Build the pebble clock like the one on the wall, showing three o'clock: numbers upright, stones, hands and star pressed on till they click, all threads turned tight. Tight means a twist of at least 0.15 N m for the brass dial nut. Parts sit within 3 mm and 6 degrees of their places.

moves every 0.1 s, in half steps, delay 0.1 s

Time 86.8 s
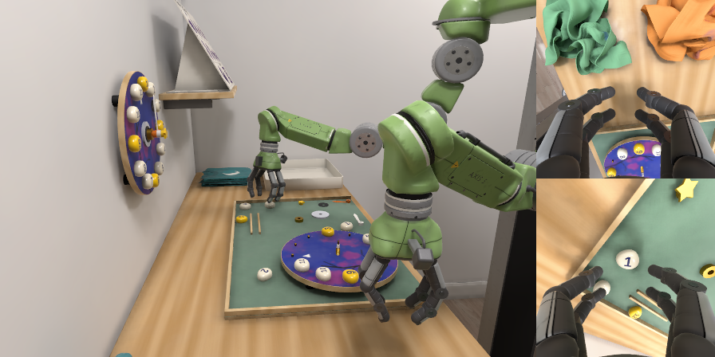C517 R494604537489599488573500432062t518461646i518539647m482539647r482461647e574554520 L546586364500600500401500512029t519523647i518477646m482477646r482522646e612549395

hold
hold
R507502496t500504500i500496500m500496500r500504500
R511508496t500505500i500495500m500495500r500505500
R510516498t500505500i500495500m500495500r500505500
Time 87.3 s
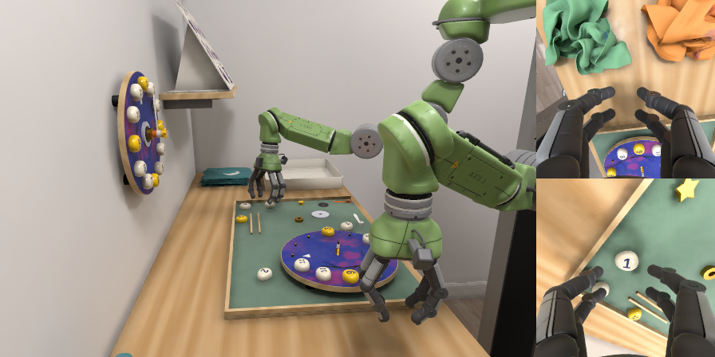C517 R495605537489599488573500432059t518463646i518538647m482537647r482463647e574555520 L546586364500600500401500512029t519523647i518477646m482477646r482522646e612549395

R504522499t500505500i500495500m500495500r500505500
R502524500t500502500i500497500m500497500
R502522500t500505499i500492498m500492498r500509498
R502514500t500501500i500498500m500498500r500502500
Rt500505499i500494499m500494499r500506499
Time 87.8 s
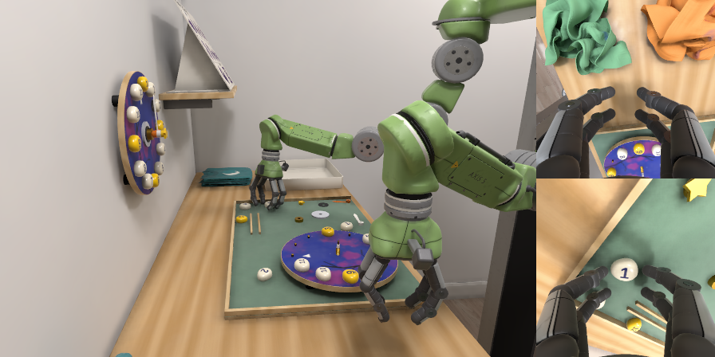C517 R496611536489599488573500432045t518469646i518530646m482529646r482472646e576557520 L546586364500600500401500512029t519523647i518477646m482477646r482522646e612549395

Rt500499501i500501501m500502501r500497501
hold
Rt500501501i500499501m500498501r500502501
Rt500508500i500493501m500491500r500509500
Rt500512500i500489500m500488500r500513500
Rt500511500i500488500m500494500r500506500
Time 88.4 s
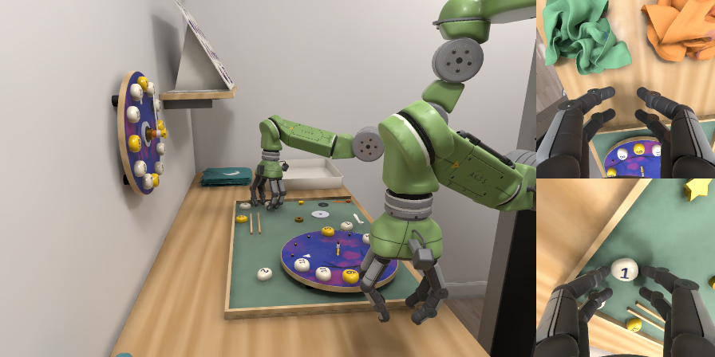C517 R496611536489599488573500432041t518472647i518529647m482526647r482474647e576557520 L546586364500600500401500512029t519523647i518477646m482477646r482522646e612549395

Rt500500499i500498500m500495500r500506500
Rt500504498i500493497m500496498r500504498
Rt500507497i500488496m500492497r500508497
hold
hold
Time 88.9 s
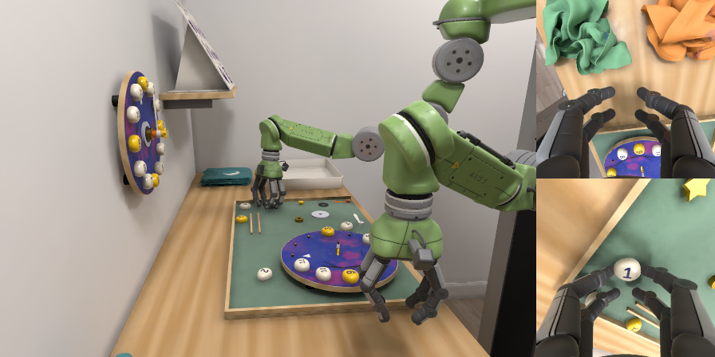C517 R496611536489599488573500432034t518478647i518528647m482516645r482485645e575557520 L546587364500600500401500512029t519523647i518477646m482477646r482522646e612549395

hold
R507486482500484502500
R514472458500466500500
R521468424500440500500
R530474396500418500500
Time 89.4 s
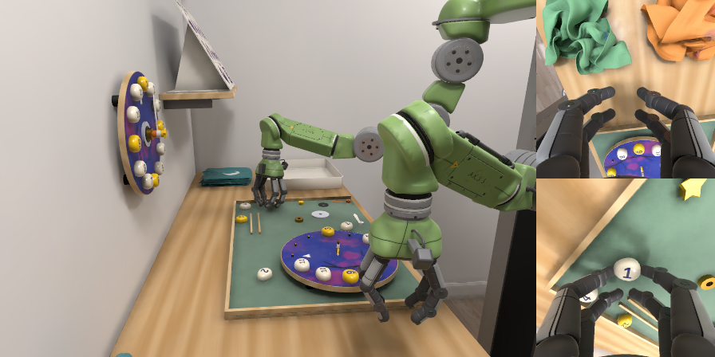C517 R498607530491599486585500447033t518478647i518527647m482512644r482489644e577557516 L546586364500600500401500512029t519523647i518477646m482477646r482522646e612549395

R534476385500406500500
R534478385500404500500
R534480387498404498500
R533482391498404498500
R531482394500404498500
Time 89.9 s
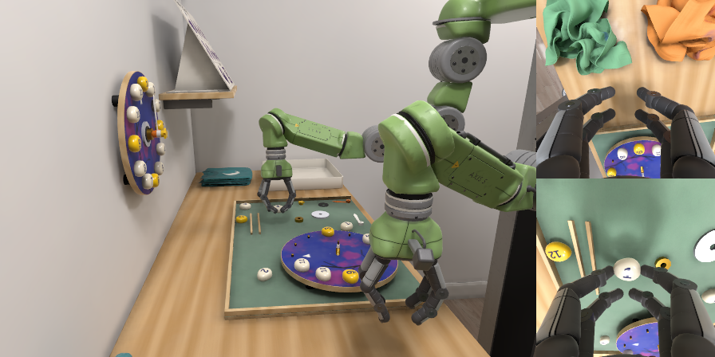C517 R506602502504599484597500523033t518478647i518527647m482512644r482489644e579554506 L546586364500600500401500512029t519523647i518477646m482477646r482522646e612549395

R531482394500404498500
R532482396498404500500
R531482400498404500500
R527484403500404500500
R523484403500408500500
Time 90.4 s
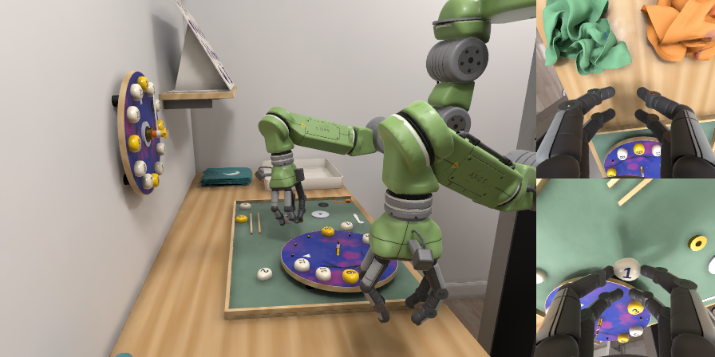C517 R515597471516599495532500595033t518478647i518527647m482512644r482489644e580544490 L546587364500600500401500512029t519523647i518477646m482477646r482522646e612549395

R520490416498420498500
R515496436498436498500
R507504466498464500500
R504512491
R503514504
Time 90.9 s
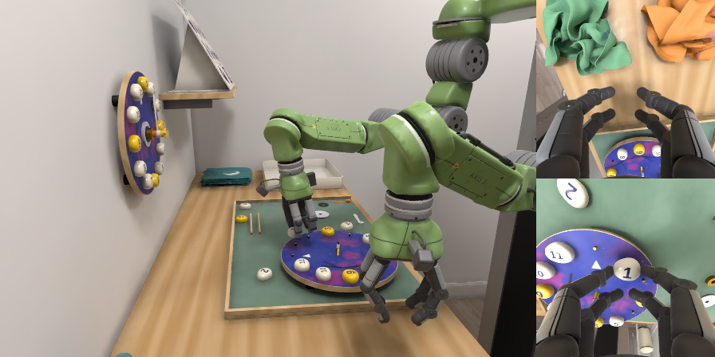C517 R519596453517599505475500597033t518478647i518527647m482512644r482489644e579539482 L546587363500600500401500512029t519523647i518477646m482477646r482522646e612549395

R501510504
hold
hold
hold
hold
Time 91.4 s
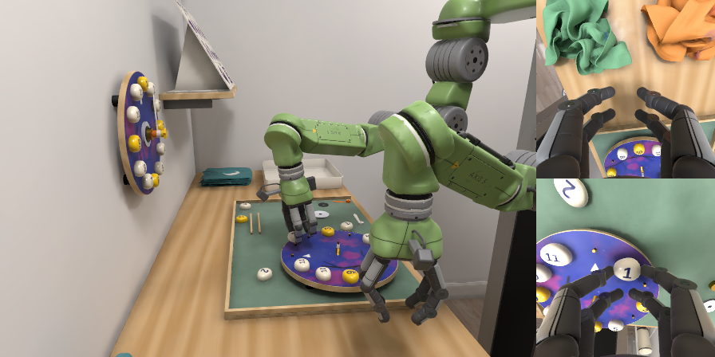C517 R519599454516599504476500597033t518478647i518527647m482512644r482489644e579541482 L546587364500600500401500512029t519523647i518477646m482477646r482522646e612549395

hold
R503500504
R503500505
hold
hold
hold
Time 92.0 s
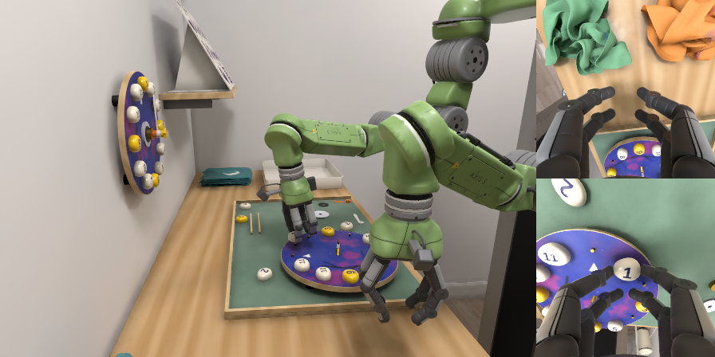C517 R519599454516599504476500597033t518478647i518527647m482512644r482489644e579541483 L546587364500600500401500512029t519523647i518477646m482477646r482522646e612549395

R502506502
R502514502
R502516502
R502512502
R502508502
hold
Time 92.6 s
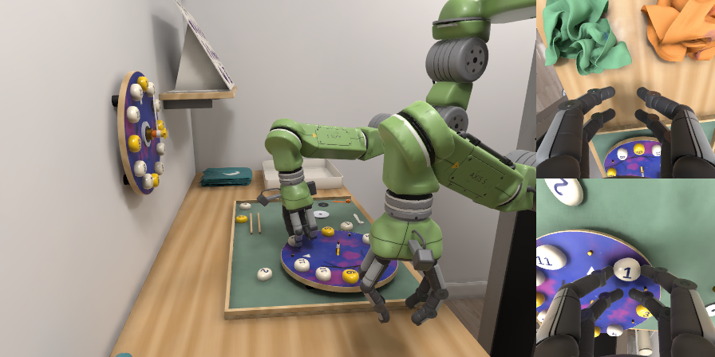C517 R519602454516599504476500597033t518478647i518527647m482512644r482489644e579543483 L546587364500600500401500512029t519523647i518477646m482477646r482522646e612549395

hold
hold
R502500502t500504499i500495499
R502502502t500501500i500500501
Rt500499500i500501500m500501500r500499500
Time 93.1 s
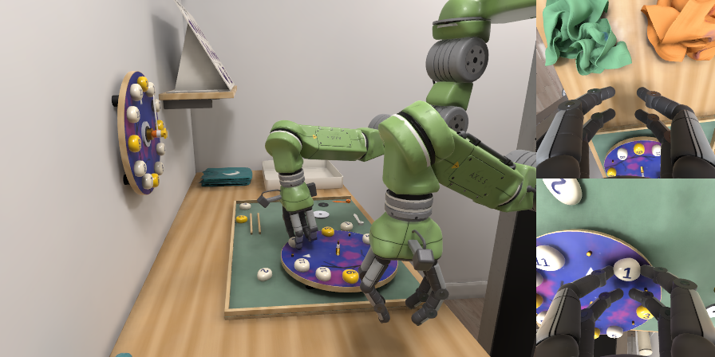C517 R519603454516599504476500597034t518478647i518528647m482512644r482489644e580543483 L546587364500600500401500512029t519523647i518477646m482477646r482522646e612549395

R502498502t500498500i500501500m500502500r500498500
R500490502t500498499i500502499m500503500r500497500
R500482502t500497499i500503499m500504500r500496500
R502486502t500494500i500506500m500513502r500487502
Ri500504500m500514502r500486502
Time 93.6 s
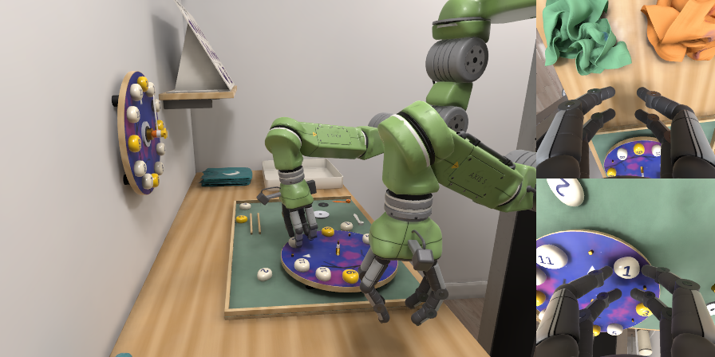C517 R519601454516599504476500597043t518473646i518532646m482517644r482483645e579542483 L546587364500600500401500512029t519523647i518477646m482477646r482522646e612549395

Ri500501500m500512502r500488502
Rt500499500i500498500r500493501
R502496502t500503500m500498501r500502501
R503492505t500509500i500492500m500491500r500510500
R504488507t500512500i500488500m500488500r500512500
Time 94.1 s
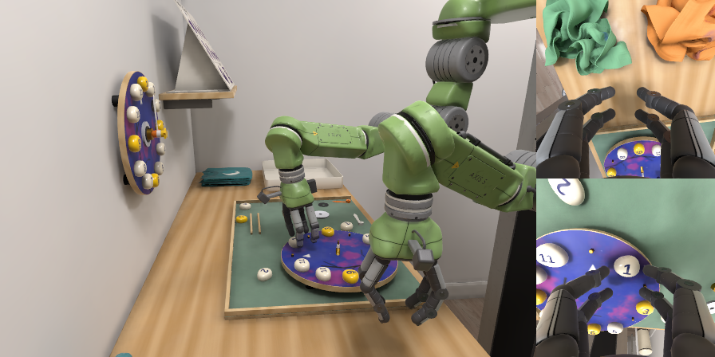C517 R519600454516599504476500597044t518472647i518532647m482527647r482473647e580542483 L546587364500600500401500512029t519523647i518477646m482477646r482522646e612549395

R501490506t500512500i500488500m500488500r500511500
Rt500505500i500488500m500495500r500505500
Rt500505500i500495500m500496500r500504500
Ri500495500
R502502502t500503499i500496498m500495498r500505498
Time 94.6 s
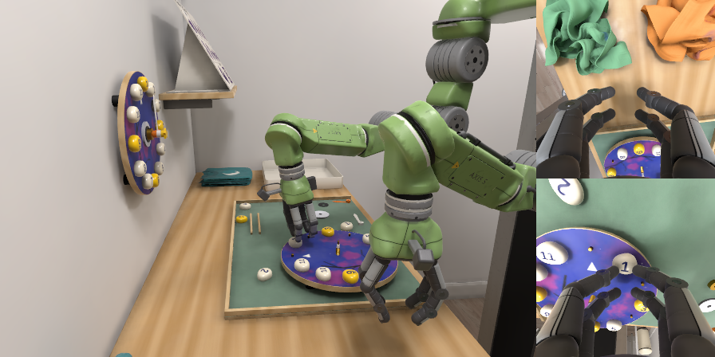C517 R519599455516599504476500597015t518486647i518517647m482514647r482486647e580541483 L546587364500600500401500512029t519523647i518477646m482477646r482522646e612549395

R505508503t500511495i500483493m500483493r500517493
R507514503t500500501i500498500m500500501r500499500
R507522505t500504499i500494499m500499500r500502500
R509530504t500505498i500492497m500499499r500502499
R509534506i500492498
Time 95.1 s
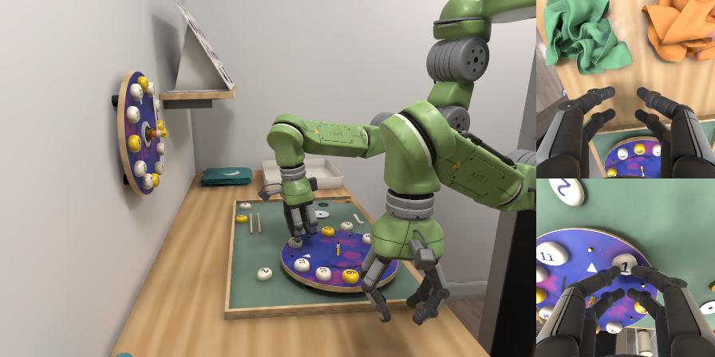C517 R519600455515599503476500597013t518487646i518516646m482509645r482491645e580542483 L546586364500600500401500512029t519523647i518477646m482477646r482522646e612549395

R509532506
hold
hold
Rr500501500
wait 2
R505512503t500503499i500494499m500501500r500499500
R500496502t500493501i500504501m500512502r500488502
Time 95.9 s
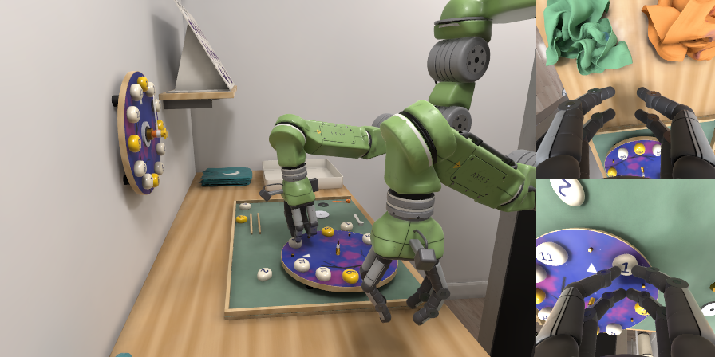C517 R519600455513599503476500597013t518486645i518516645m482507644r482493644e581543484 L546586364500600500401500512029t519523647i518477646m482477646r482522646e612549395

R500484502t500482501i500516501m500524503r500476503
R501474506t500479501i500520501m500526502r500474502
R492478532500500500500m500518501
R480492563500502502500
R465502589499502504500
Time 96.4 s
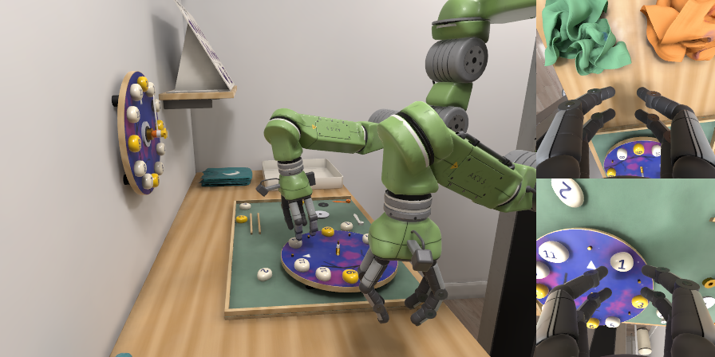C517 R517596459516599504476500597052t518465647i518534647m482534647r482467647e579540486 L546587363500600500401500512029t519523647i518477646m482477646r482522646e612549395

R458506603499502506500
R455506607499502506500
R457506607499502506500
R458506605499502506500
R458508605500500508500
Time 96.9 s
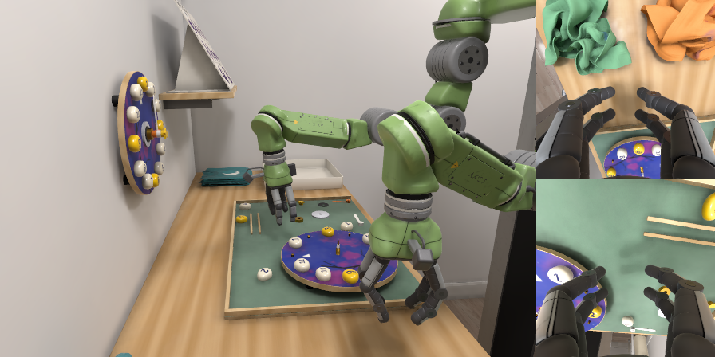C517 R506597484511599502478500597054t518465646i518535647m482535647r482465647e575540495 L546587364500600500401500512029t519523647i518477646m482477646r482522646e612549395

R458508605500500508500
R457508607500502508500
R456510605500502508500
R456510605500502508500
R458510603499502506500
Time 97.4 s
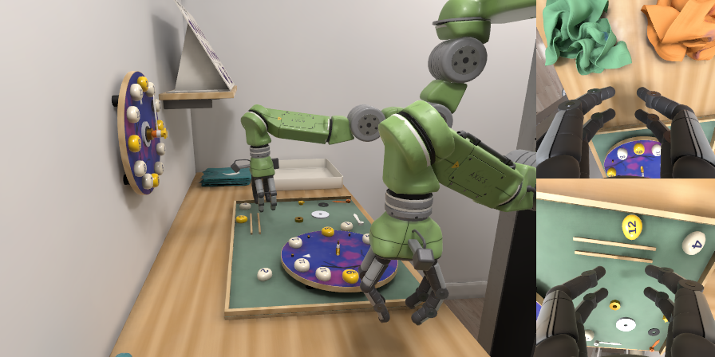C517 R494600513505600501479500598054t518465646i518535647m482535647r482465647e567539507 L546586364500600500401500512029t519523647i518477646m482477646r482522646e612549395

R460510596499502506500
R469510578500502508500
R479510555
R489510527
R497508507
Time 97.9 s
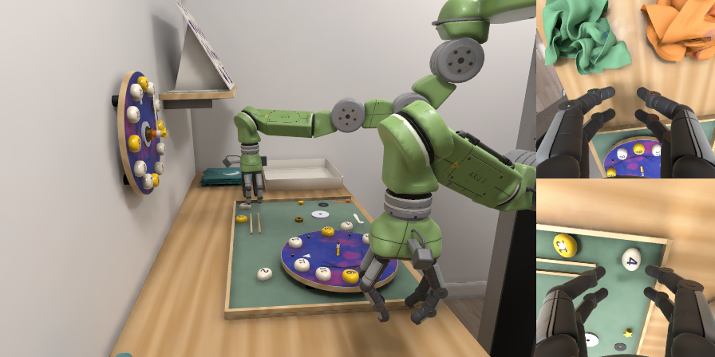C517 R484604537501600499481501598054t518465646i518535647m482535647r482465647e558534519 L546586364500600500401500512029t519523647i518477646m482477646r482522646e612549395

hold
hold
hold
hold
hold
hold
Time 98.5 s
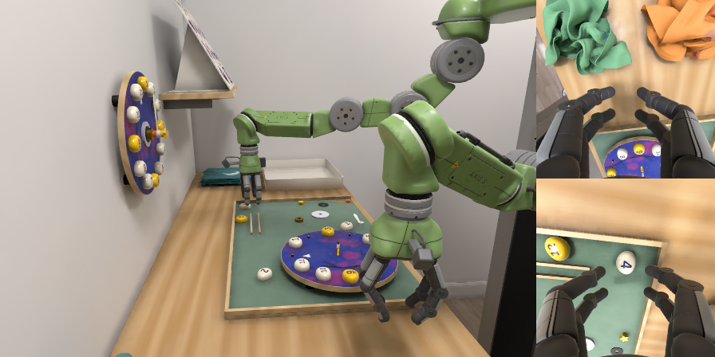C517 R483605538500600500481500598054t518465646i518535647m482535647r482465647e558534520 L546586364500600500401500512029t519523647i518477646m482477646r482522646e612549395

R504498497
R503498495
hold
hold
hold
R500522502500494500500t500505500i500494500m500494500r500506500
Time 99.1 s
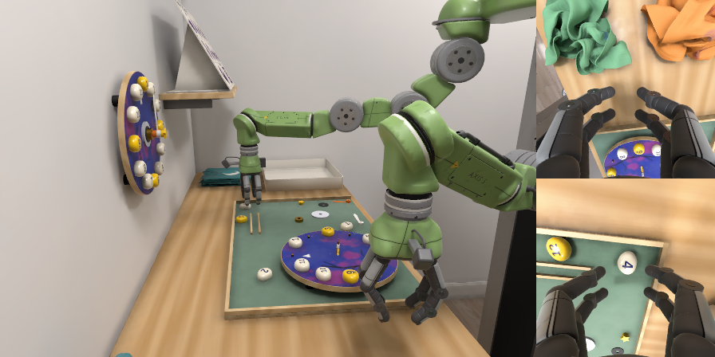C517 R483605537500600500481500598054t518465646i518535647m482535647r482465647e558535519 L546586364500600500401500512029t519523647i518477646m482477646r482522646e612549395

R499542504500488500500t500511500i500489500m500489500r500511500
R501534504t500512500i500488500m500488500r500512500
R502514502500496502500t500512500i500488500m500488500r500512500
R502502500t500512500i500488500m500488500r500512500
R504502499500500500500t500501499i500498499m500498499r500502499
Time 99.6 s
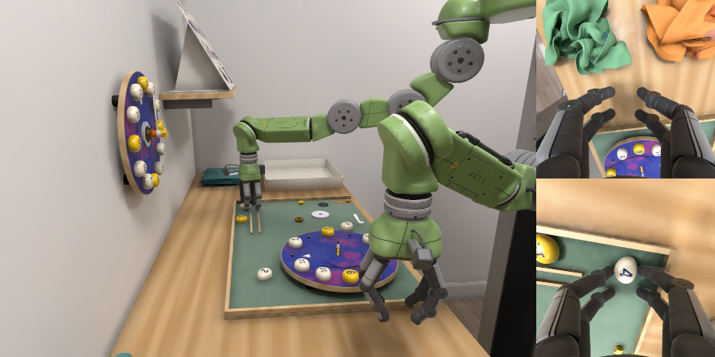C517 R482611538500600500474500597028t518479647i518524647m482520647r482479647e557536520 L546586364500600500401500512029t519523647i518477646m482477646r482522646e612549395

R504502499t500502498i500493497m500497498r500504498
Rt500504497i500491496m500497497r500503497
Rt500507498i500490497m500494498r500506498
hold
Ri500491498
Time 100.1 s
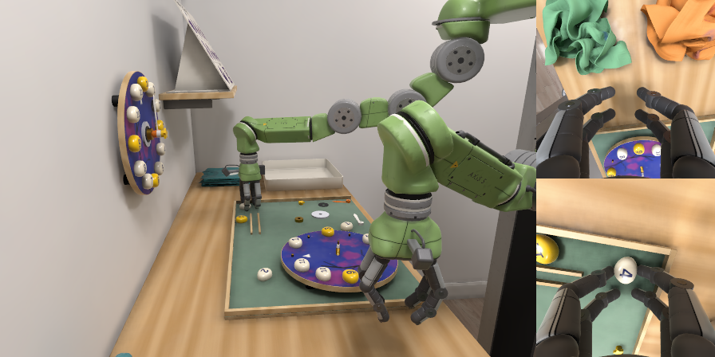C517 R482612538500600500475500597028t518478646i518523646m482515644r482485644e556536520 L546586364500600500401500512029t519523647i518477646m482477646r482522646e612549395

Rm500499500
R505498497500502500500
R512486489500516500500
R522474477500532500500
R534474458500558500500
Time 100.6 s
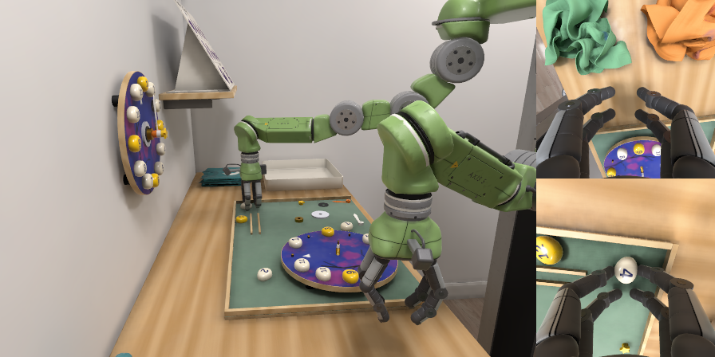C517 R484610536500600500483500599028t518479646i518523646m482513644r482487644e558537519 L546587364500600500401500512029t519523647i518477646m482477646r482522646e612549395

R545482442500582500500
R548484437500594500500
R548486435500596498500
R544488438500596498500
R541490439500596500500
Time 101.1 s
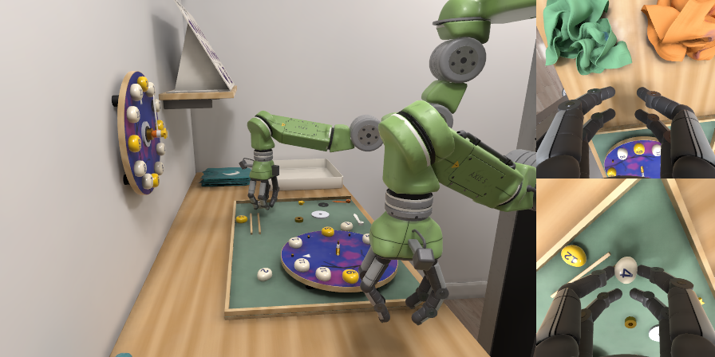C517 R497605519500600500566500575028t518479646i518523646m482513644r482487644e573549509 L546586364500600500401500512029t519523647i518477646m482477646r482522646e612549395

R541490441498596500500
R539488443498596498500
R538488447500596498500
R537490450500594498500
R537492452500594498500
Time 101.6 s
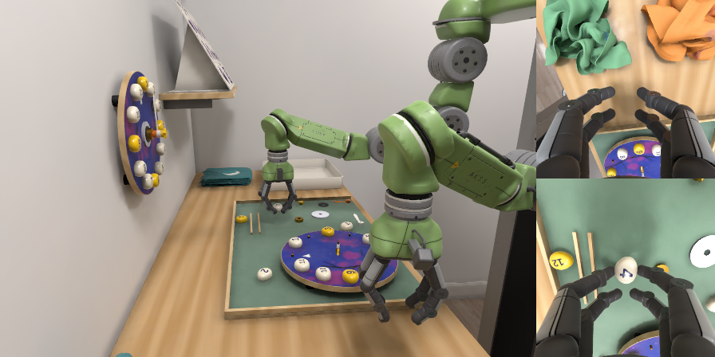C517 R506603505499600500600500503028t518479646i518523646m482513644r482487644e581555504 L546586364500600500401500512029t519523647i518477646m482477646r482522646e612549395

R537490454500596498500
R540490457498596500500
R541490459500594500500
R543492461500594498500e526506489
R544490465498596498500
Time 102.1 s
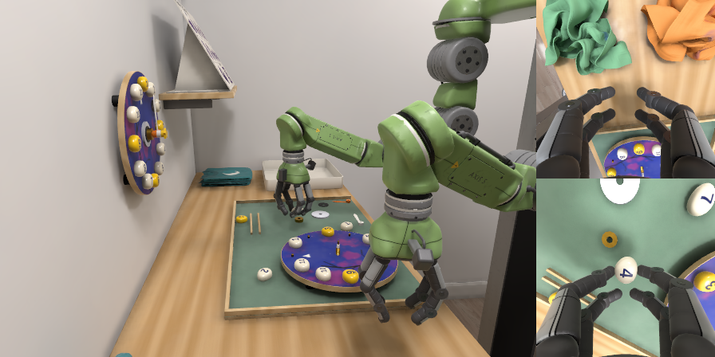C517 R517600493499600500564501423028t518479646i518523646m482513644r482487644e590561500 L546587364500600500401500512029t519523647i518477646m482477646r482522646e612549395

R546492466498596500500
R548492466500594500500
R552492465500594498500
R554492464500596498500
R556492466500596498500
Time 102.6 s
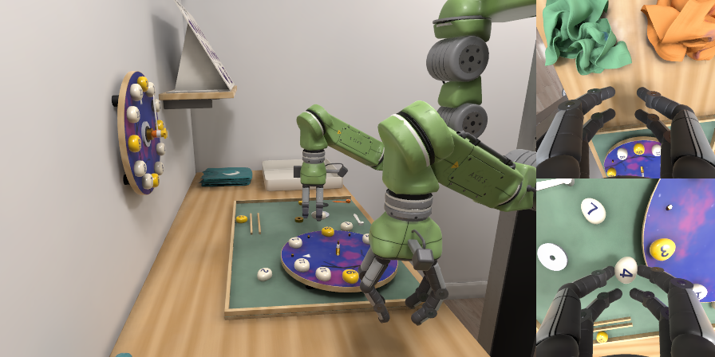C517 R530598483499600500478500402028t518479646i518523646m482513644r482487644e599564498 L546587364500600500401500512029t519523647i518477646m482477646r482522646e612549395

R560492463498596498500
R562492463498594500500
R562494463500592500500
R554496466500580498500
R543500473498564498500
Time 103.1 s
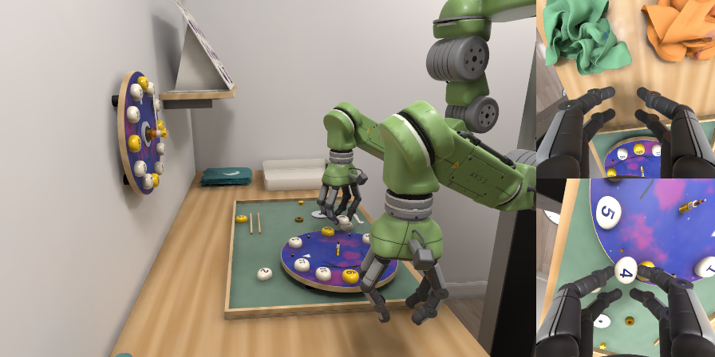C517 R547596472499600501408500461028t518479646i518523646m482513644r482487644e614562498 L546586364500600500401500512029t519523647i518477646m482477646r482522646e612549395

R525510485498538498500
R509516494
R500514500
R500510502
hold
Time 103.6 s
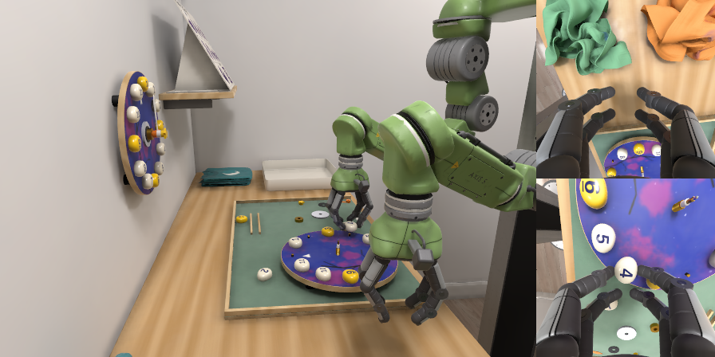C517 R550599470500600500403500477028t518479646i518523646m482513644r482487644e616564499 L546587364500600500401500512029t519523647i518477646m482477646r482522646e612549395

R502500502
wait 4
R500500502
hold
hold
hold
R501508504500504500500
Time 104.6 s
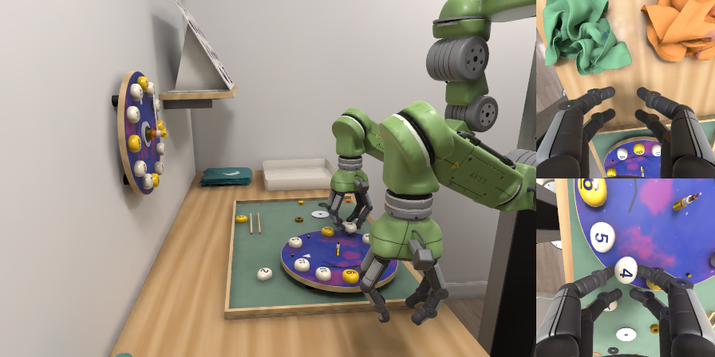C517 R550600470500600500403500477028t518479646i518523646m482513644r482487644e616565499 L546587364500600500401500512029t519523647i518477646m482477646r482522646e612549395

R501514504
R501516504500504500500
R500514502e504506501
Re504500501
R502502502
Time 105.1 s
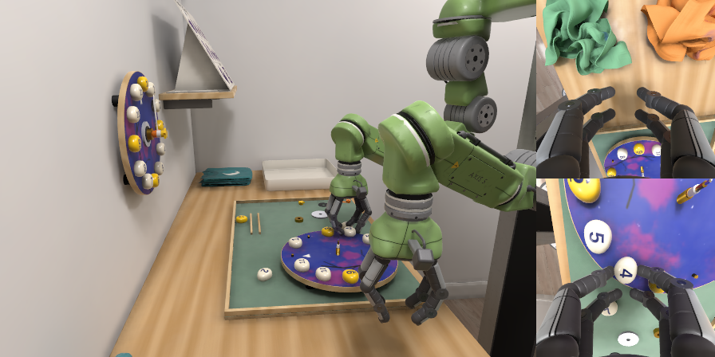C517 R550603470501600500402500480028t518479646i518522646m482513644r482487644e616567499 L546586364500600500401500512029t519523647i518477646m482477646r482522646e612549395

hold
hold
R500500502t500505499i500493498
R502502502t500502500i500498500
Rt500499500i500501500m500501500r500499500e502494502 Le500502500
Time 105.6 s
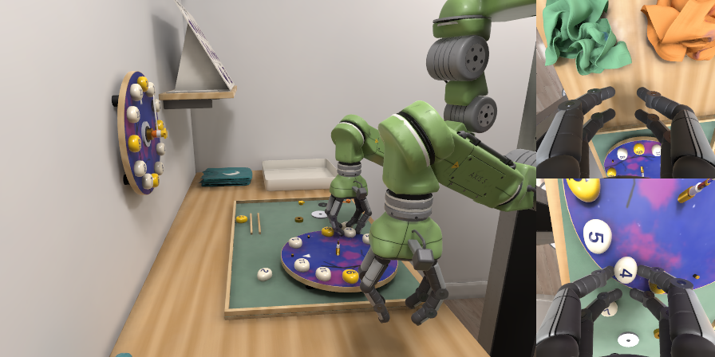C517 R550604470500600500402500479028t518478647i518522646m482513644r482487644e617567499 L546587364500600500401500512029t519523647i518477646m482477646r482522646e612549395

R502498500i500501500m500502500r500498500
R500490500t500498500i500502500m500503500r500497500
R500484502t500498500i500502500m500503500r500497500
R502486502t500497500i500503500m500505501r500495501
Ri500501500m500508502r500492502
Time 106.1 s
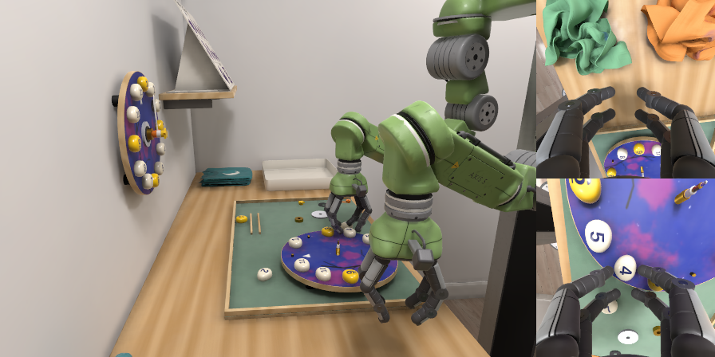C517 R550602471500600500402500479033t518476647i518525647m482516644r482484644e617565499 L546587364500600500401500512029t519523647i518477646m482477646r482522646e612549395

Ri500501500m500508502r500492502
Rm500507502r500494502
Rt500503500i500497500m500499501r500501501
R500492502t500509500i500491500m500492501r500508501
R500486502t500512500i500488500m500489500r500511500
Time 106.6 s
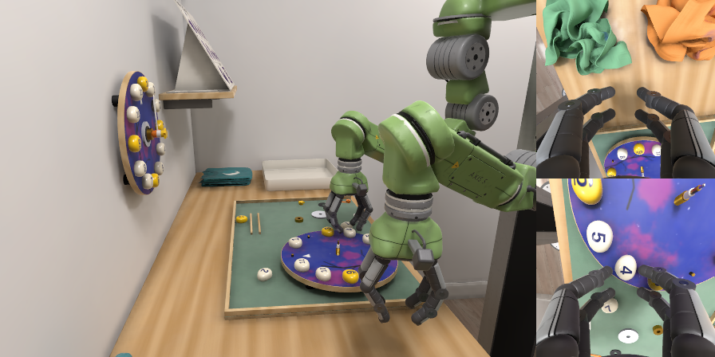C517 R550601470500600500402500479030t518477647i518524647m482522647r482478647e616564499 L546587364500600500401500512029t519523647i518477646m482477646r482522646e612549395

R500490502t500504499i500494499m500494499r500506499
Rt500513495i500481493m500482493r500519493
R502500502t500503500i500497500m500498500r500502500
R502504502t500509498i500488496m500489496r500511496
R502510502t500496502i500505503m500506503r500494503
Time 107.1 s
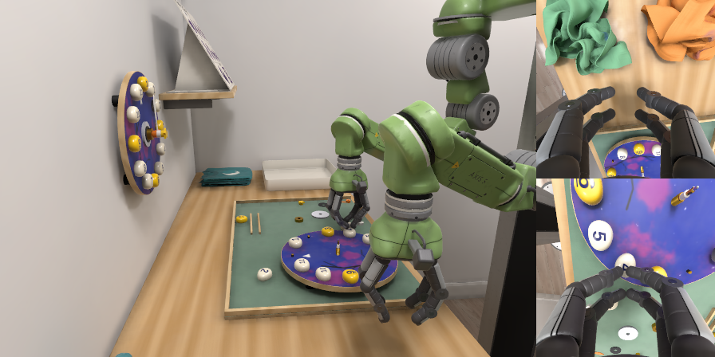C517 R550600471500600500402500480003t518490645i518509644m482509644r482492644e616564499 L546587364500600500401500512029t519523647i518477646m482477646r482522646e612549395

R505516503
R507524505t500496502i500507504
R509528504i500508505
R509528504i500509505
Ri500510506
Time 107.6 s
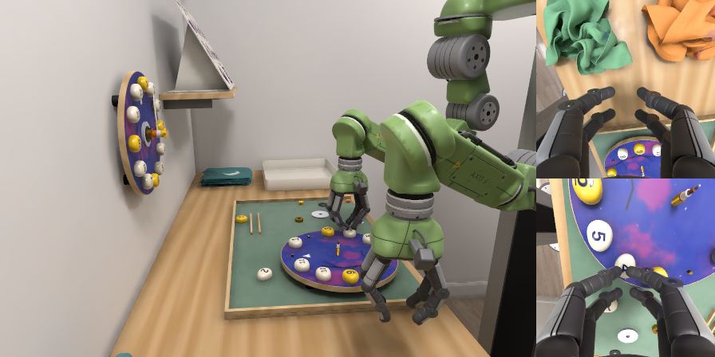C517 R550601471499600498402499479004t518488645i518508643m482513646r482487647e617565499 L546586364500600500401500512029t519523647i518477646m482477646r482522646e612549395

R507526503t501497502i500511506
R507524503t501496503i500512507
Ri500513507
Ri500514508
Rt501495502i500516507
Ri500517508
R507524503t500492502i500520508m500502500r500497500
R504510501t500486501i500528507m500508500r500492500
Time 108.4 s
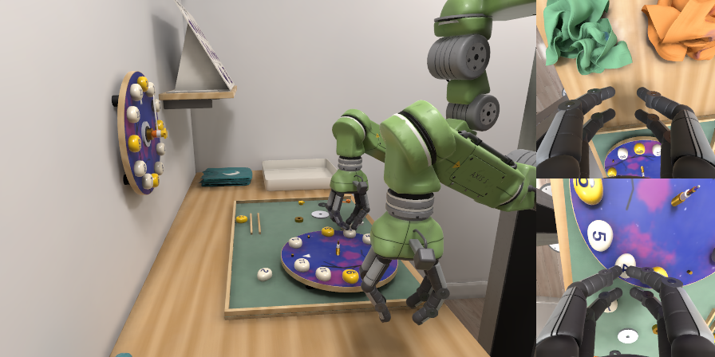C517 R550601471499600498402499479005t519487647i518509644m482513646r482487647e617565499 L546586364500600500401500512029t519523647i518477646m482477646r482522646e612549395

R500496500t500483500i500537506m500513500r500487500
R498486500t500486499i500546503m500517500r500483500
R498478500502498502500t500488499i500527498m500518500r500482500
R502482510502492502500t500492499i500503497m500514500r500486500
R506492521502484500500i500491498
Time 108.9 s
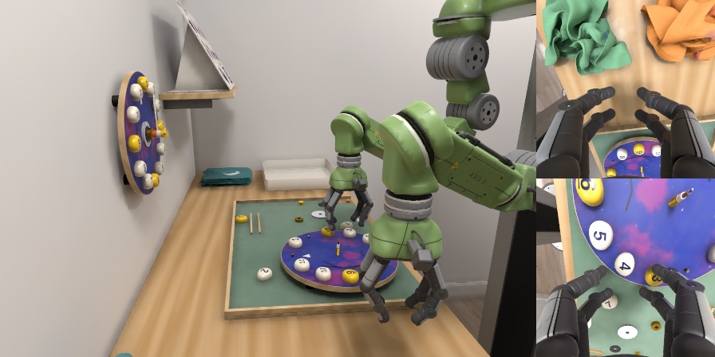C517 R549597471500600500402500478069t519464647i518550648m482533647r482467647e617562499 L546587364500600500401500512029t519523647i518477646m482477646r482522646e612549395

R506500531500478500500
R505504536500472500500i500494499
R504508542500468500500
R505510544500466500500
R505512544500466500500
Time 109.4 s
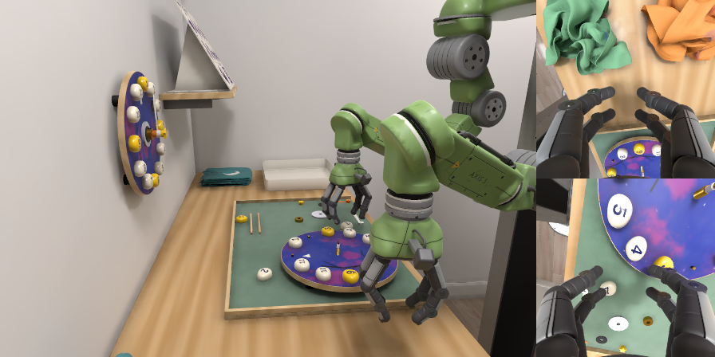C517 R550598479500600500410500457062t519461647i518539646m482539647r482462647e620561501 L546586364500600500401500512029t519523647i518477646m482477646r482522646e612549395

R505512544500464500500
R506512542502466500500
R506512538502470502500
R504512532500476502500
R504510528500480500500
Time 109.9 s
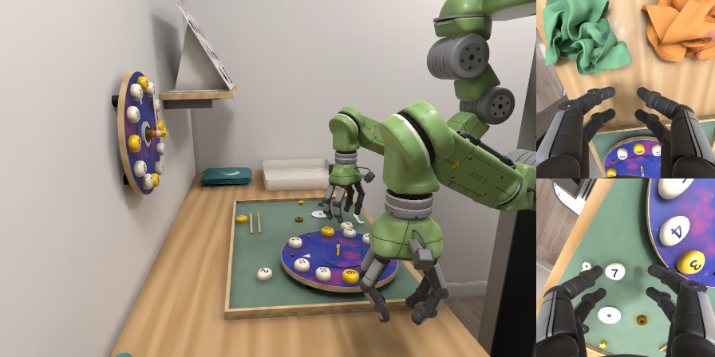C517 R552601490500600500428500431062t519461647i518539646m482539647r482462647e624561503 L546586364500600500401500512029t519523647i518477646m482477646r482522646e612549395

R504510520500484500500
R503510514502490500500
R503510505
R502510502500498500500
hold
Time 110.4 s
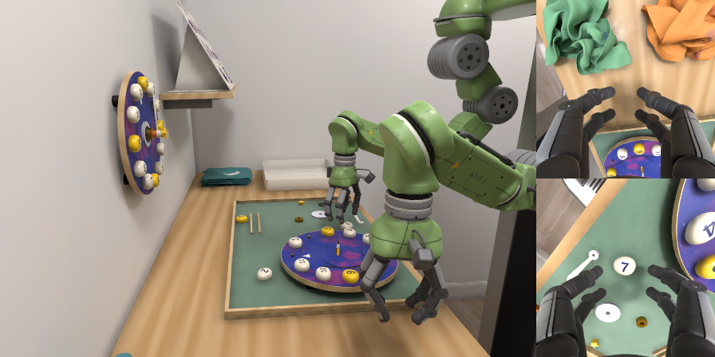C517 R552604495500600500437500422062t519461647i518539646m482539647r482462647e626561503 L546586364500600500401500512029t519523647i518477646m482477646r482522646e612549395

hold
hold
R499504504500496500500t500505500i500495500m500495500r500505500
R495508507500494500500
R497516505500496500500t500505500i500495500m500495500r500505500
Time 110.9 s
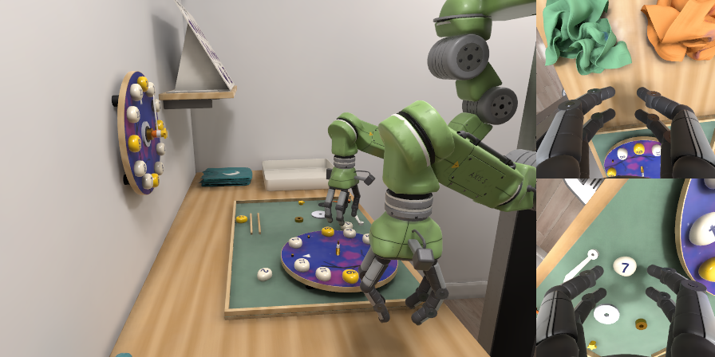C517 R552606496500600500439500421057t519463647i518537646m482537647r482463647e626562503 L546586364500600500401500512029t519523647i518477646m482477646r482522646e612549395

R500524502t500505500i500495500m500495500r500505500
R502524502t500507498i500490498m500490498r500510498
R502522500t500502500i500498500m500498500r500502500
R502514500
Ri500502501
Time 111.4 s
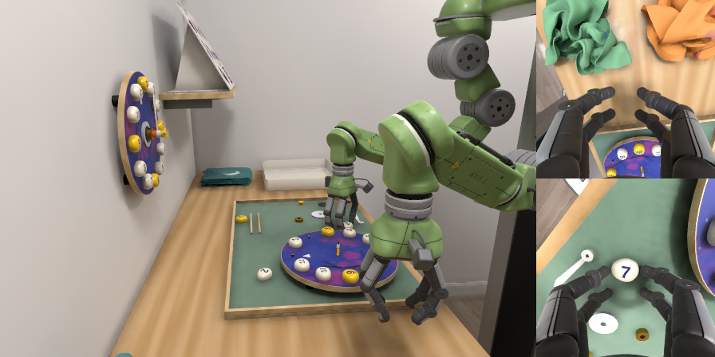C517 R551612496500600500440500420043t519470646i518529646m482529646r482471646e626565503 L546586364500600500401500512029t519523647i518477646m482477646r482522646e612549395

hold
Ri500501501
Rt500503500i500498501m500498501r500502501
Rt500509500i500493501m500492501r500508501
Rt500512500i500488500m500488500r500512500
Ri500490500m500491500r500510500
Rt500503498i500494498m500497498r500505498
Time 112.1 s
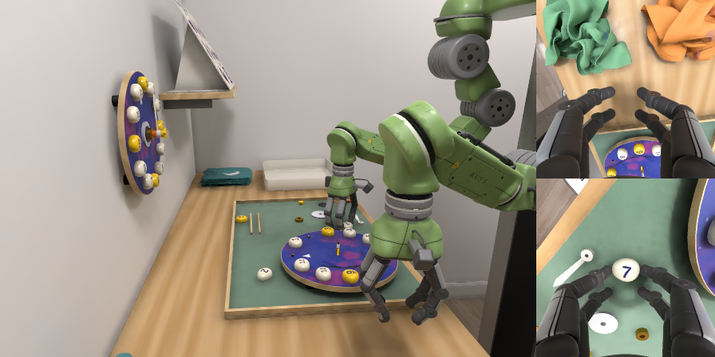C517 R551611496500600500440500420035t519476647i518527647m482523647r482474647e626565503 L546587364500600500401500512029t519523647i518477646m482477646r482522646e612549395

Rt500505497i500491496m500497497r500504497
Ri500491497m500497498
Rt500509498i500487497m500494498r500506498
Rm500495500
hold
